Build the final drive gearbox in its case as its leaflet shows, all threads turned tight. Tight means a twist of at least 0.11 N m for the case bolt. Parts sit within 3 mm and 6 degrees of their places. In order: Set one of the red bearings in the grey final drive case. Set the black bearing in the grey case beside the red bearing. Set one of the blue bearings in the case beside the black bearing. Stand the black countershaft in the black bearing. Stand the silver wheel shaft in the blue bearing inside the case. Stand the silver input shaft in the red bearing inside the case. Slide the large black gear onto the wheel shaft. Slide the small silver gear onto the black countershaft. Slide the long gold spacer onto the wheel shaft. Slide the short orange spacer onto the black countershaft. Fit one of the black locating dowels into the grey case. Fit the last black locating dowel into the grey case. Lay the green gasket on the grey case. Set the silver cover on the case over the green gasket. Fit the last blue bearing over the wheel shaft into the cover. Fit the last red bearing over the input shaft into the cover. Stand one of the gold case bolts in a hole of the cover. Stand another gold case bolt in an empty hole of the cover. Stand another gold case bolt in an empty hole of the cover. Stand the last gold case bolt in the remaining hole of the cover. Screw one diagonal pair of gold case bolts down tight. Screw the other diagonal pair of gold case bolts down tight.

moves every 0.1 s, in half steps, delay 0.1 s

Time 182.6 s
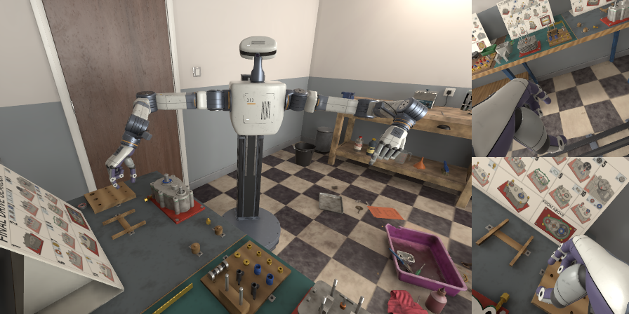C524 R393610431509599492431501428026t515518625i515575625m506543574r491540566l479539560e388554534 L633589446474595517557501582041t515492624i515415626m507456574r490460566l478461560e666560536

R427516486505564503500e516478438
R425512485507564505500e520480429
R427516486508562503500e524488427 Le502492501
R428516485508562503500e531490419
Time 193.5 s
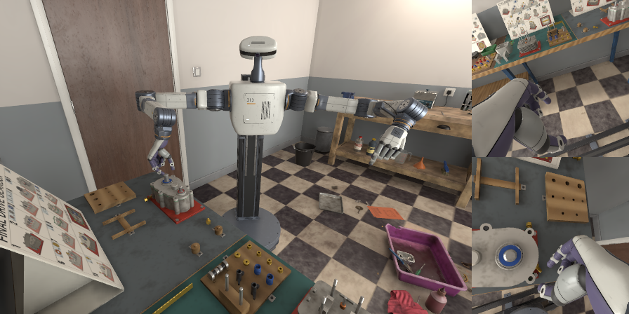C524 R428613457544590500410543493018t515523625i515570626m507543573r490540566l479539559e388553531 L633589446474595517557501582041t515492624i515415626m507456574r490460566l478461560e666560536

R499542504498530492500
R499524502
hold
R500500500500500500500m500500501
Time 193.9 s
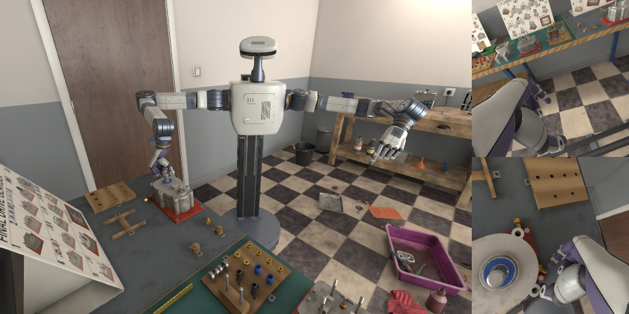C524 R427620458547588491413548509018t515523625i515570626m507543573r490540566l479539559e388553532 L633589446474595517557501582041t515492624i515415626m507456574r490460566l478461560e666560536

hold
R500502500t500506500i500494500
R500512500
R500526500t500506500i500493500
R501532498t500502499i500497499
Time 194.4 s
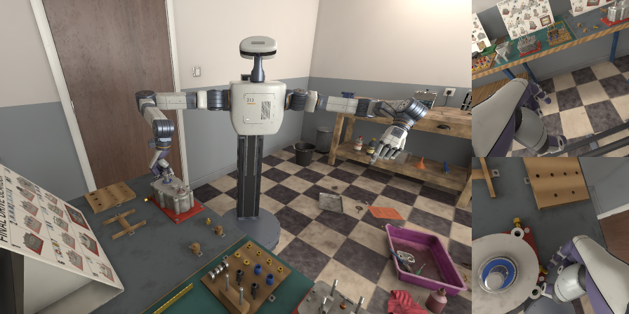C524 R427622458547588491413548509011t515528625i515565626m507543574r490540566l479539559e388553532 L633589446474595517557501582041t515492624i515415626m507456574r490460566l478461560e666560536

R500528500t501506498i501492498m500500499r500500499l500500499
R500522500t500502500i500499500m499500500r499500500l501500500
R500516500t500503499i500496499m499500499
R500508500t500508498i501492497m500500497r500500498l500501498
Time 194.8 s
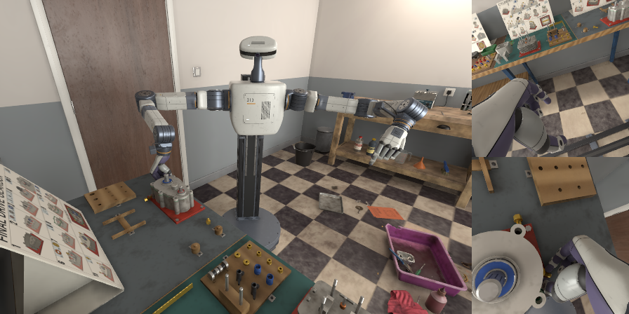C524 R427628458547588491413548509004t515532624i516560625m506543574r490540565l479539559e388554531 L633589446474595517557501582041t515492624i515415626m507456574r490460566l478461560e666560536

Rt500499501i500502501m500501500r500500501l500500501
Ri499505501r500500501l500500501
R501500498500498500500t500497501i500502501m500500502r500500501l500500501
Rt500499500i500502500
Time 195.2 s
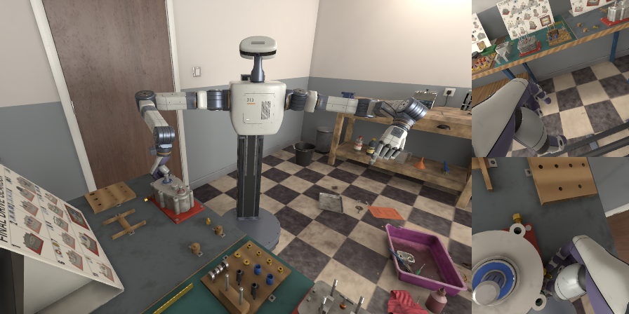C524 R427628458547588491413548509005t515533624i516560625m506544574r490540566l479539560e388554530 L633589446474595517557501582041t515492624i515415626m507456574r490460566l478461560e666560536

hold
Rt500505500
Rt500504500
Rt500504500
Rt500504500
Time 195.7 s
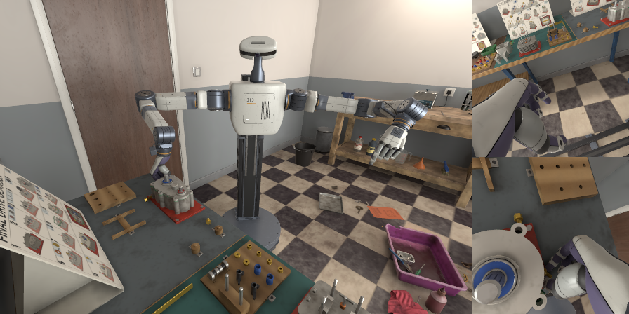C524 R427628458547588492413548508001t515536624i516561625m506543574r490540566l478539559e388554530 L633589446474595517557501582041t515492624i515415626m507456574r490460566l478461560e666560536

hold
Rt500504500
Rt500504500
Rt500503500
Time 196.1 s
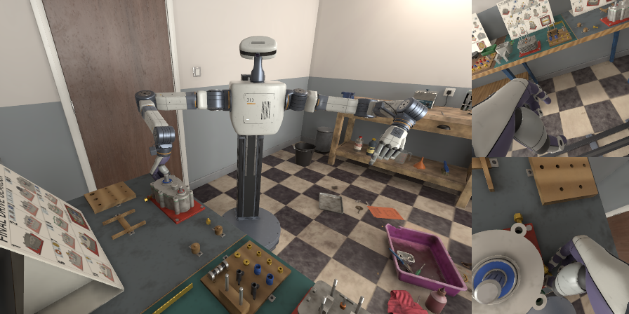C524 R427628458547588492413548508000t515539624i516561625m506543574r490540566l478539559e388554530 L633589446474595517557501582041t515492624i515415626m507456574r490460566l478461560e666560536

Rt500503498i500497499m500500499
Rt501507497i501492498m500500497r500500497l501500497
R500500500
R498488499501498503500m500500497r500500497
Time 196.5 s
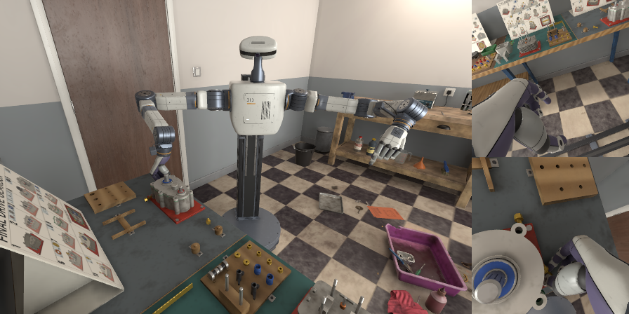C524 R427628458547588492413548508000t515541624i516560625m506544572r490540564l479539558e388554530 L633589446474595517557501582041t515492624i515415626m507456574r490460566l478461560e666560536

R494474498502494508500m500500497r500500497l501500498
R481472499502486518500t501507498m500500497l501501498
R466480501502478528500m500500497r500500497l500500498
R452488503501470537500m500500497r500500497l500500498
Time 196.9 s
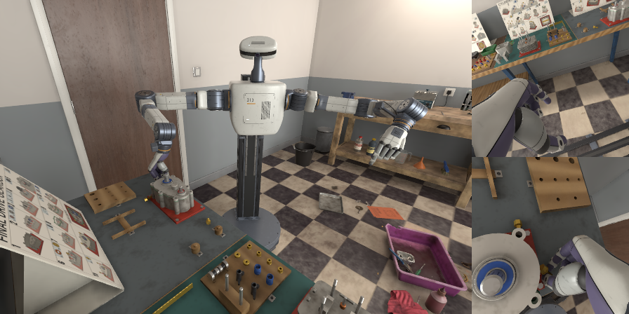C524 R424624458540592495408540502000t515541624i516559625m506544569r490540561l479540555e388553530 L633589446474595517557501582041t515492624i515415626m507456574r490460566l478461560e666560536

R444494503501466542500
R444502503498468542500m500500497r500501497l500501498
R449508504496472538500
R463516504496478531500m500500497l500501498
